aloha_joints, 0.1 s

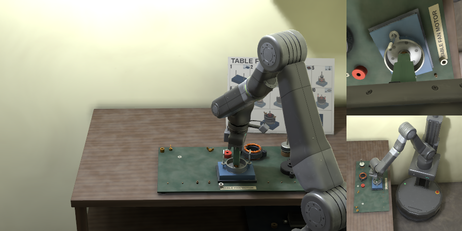R joints 38 40 90 0 50 -43, 401 -348 922, 0 0 -100, -9 100 0, 0. Torso joints 472. Camera 20 1298 1965, 31 -83 -46, -94 -35 0
[0.661, 0.697, 1.569, 0.001, 0.870, -0.751, 0.00, 0.472]

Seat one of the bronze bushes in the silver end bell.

[0.662, 0.722, 1.576, 0.002, 0.842, -0.752, 0.00, 0.471]
